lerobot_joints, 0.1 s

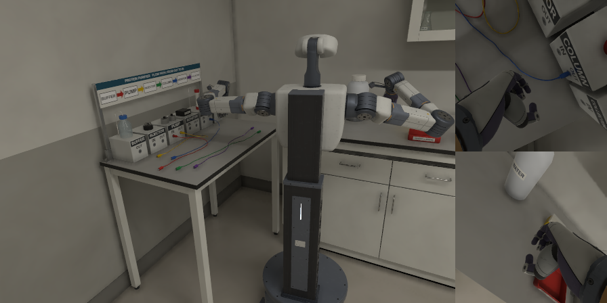R joints 44 64 -23 118 -120 89 -145, 522 -344 1063, 0 0 -100, 100 0 0, 13, tips 17 27 106, 17 67 108, 6 43 74, -10 40 66, -22 39 60. L joints 46 83 -37 84 -105 84 -4, 520 641 1026, 78 10 -62, 63 -15 76, 13, tips 17 -27 106, 18 -67 108, 6 -44 74, -10 -40 66, -22 -39 59. Torso joints 703. Base. Camera -1359 -177 1546, 86 37 -37, 37 -93 -6
{"right_j1.pos": 44.2, "right_j2.pos": 64.1, "right_j3.pos": -23.4, "right_j4.pos": 117.7, "right_j5.pos": -119.6, "right_j6.pos": 89.3, "right_j7.pos": -145.1, "right_grip.pos": 13, "right_thumb_x.pos": 16.9, "right_thumb_y.pos": 27.2, "right_thumb_z.pos": 106.3, "right_index_x.pos": 17.3, "right_index_y.pos": 66.6, "right_index_z.pos": 107.5, "right_middle_x.pos": 6.0, "right_middle_y.pos": 43.2, "right_middle_z.pos": 74.3, "right_ring_x.pos": -10.0, "right_ring_y.pos": 40.2, "right_ring_z.pos": 66.3, "right_little_x.pos": -21.6, "right_little_y.pos": 39.0, "right_little_z.pos": 59.9, "left_j1.pos": 45.8, "left_j2.pos": 83.2, "left_j3.pos": -37.0, "left_j4.pos": 84.0, "left_j5.pos": -104.9, "left_j6.pos": 84.0, "left_j7.pos": -4.2, "left_grip.pos": 14, "left_thumb_x.pos": 16.9, "left_thumb_y.pos": -27.0, "left_thumb_z.pos": 106.4, "left_index_x.pos": 17.6, "left_index_y.pos": -66.8, "left_index_z.pos": 107.6, "left_middle_x.pos": 6.2, "left_middle_y.pos": -43.6, "left_middle_z.pos": 73.9, "left_ring_x.pos": -9.8, "left_ring_y.pos": -40.3, "left_ring_z.pos": 65.7, "left_little_x.pos": -21.6, "left_little_y.pos": -39.3, "left_little_z.pos": 59.2, "t1.pos": 703.3, "forward.pos": 0.0, "left.pos": 0.0, "turn_left.pos": 0.0}

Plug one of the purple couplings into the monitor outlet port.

{"right_j1.pos": 43.5, "right_j2.pos": 64.8, "right_j3.pos": -23.0, "right_j4.pos": 117.5, "right_j5.pos": -119.2, "right_j6.pos": 88.6, "right_j7.pos": -145.4, "right_grip.pos": 13, "right_thumb_x.pos": 17.0, "right_thumb_y.pos": 27.0, "right_thumb_z.pos": 106.3, "right_index_x.pos": 16.8, "right_index_y.pos": 66.6, "right_index_z.pos": 107.5, "right_middle_x.pos": 6.0, "right_middle_y.pos": 43.3, "right_middle_z.pos": 74.5, "right_ring_x.pos": -10.1, "right_ring_y.pos": 40.2, "right_ring_z.pos": 66.4, "right_little_x.pos": -21.3, "right_little_y.pos": 38.8, "right_little_z.pos": 60.3, "left_j1.pos": 46.0, "left_j2.pos": 83.3, "left_j3.pos": -36.9, "left_j4.pos": 84.8, "left_j5.pos": -105.1, "left_j6.pos": 84.3, "left_j7.pos": -3.6, "left_grip.pos": 14, "left_thumb_x.pos": 16.9, "left_thumb_y.pos": -26.9, "left_thumb_z.pos": 106.4, "left_index_x.pos": 17.5, "left_index_y.pos": -67.4, "left_index_z.pos": 107.6, "left_middle_x.pos": 6.2, "left_middle_y.pos": -43.7, "left_middle_z.pos": 73.8, "left_ring_x.pos": -9.8, "left_ring_y.pos": -40.3, "left_ring_z.pos": 65.8, "left_little_x.pos": -21.4, "left_little_y.pos": -39.2, "left_little_z.pos": 59.2, "t1.pos": 703.3, "forward.pos": -1.1, "left.pos": -4.7, "turn_left.pos": -1.6}
